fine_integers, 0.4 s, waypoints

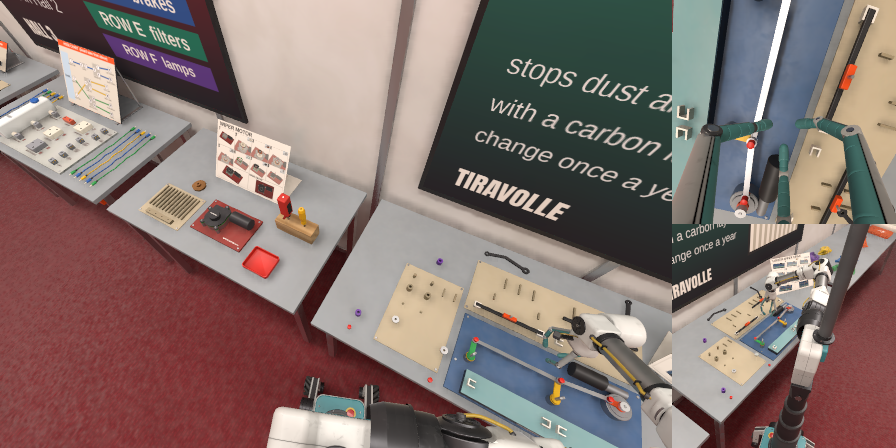R 333 -687 98, -1 0 -100, 82 -57 -1, 40, tips 0 -26 199, 23 13 199, -22 13 199. Base. Camera 44 -4 1180, 55 8 -83, 13 -99 -1
33274,-68735,9823,-27771,-14530,84,3980,0,-2650,19912,2314,1313,19931,-2247,1267,19899,0,0,0

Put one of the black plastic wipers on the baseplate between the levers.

47537,-61611,5710,-25874,-17845,-10,4002,0,-2581,19909,2313,1265,19943,-2262,1282,19905,11,-13,2
